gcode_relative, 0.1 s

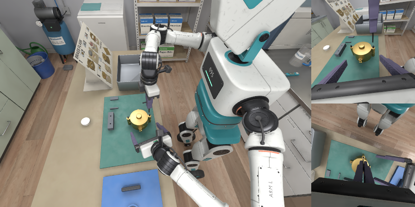R 408 31 1048, 0 2 -100, -28 96 2, 5. L 428 127 966, 30 -76 -57, -93 -36 -1, 128. Base. Camera 419 445 1615, -6 -60 -80, -100 5 4

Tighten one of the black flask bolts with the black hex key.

T1 G91 G1 X-0.3 Y-0.1 Z-4.3 A0.0 B0.0 C0.0 S0.0
T2 G91 G1 X-0.1 Y0.3 Z-0.1
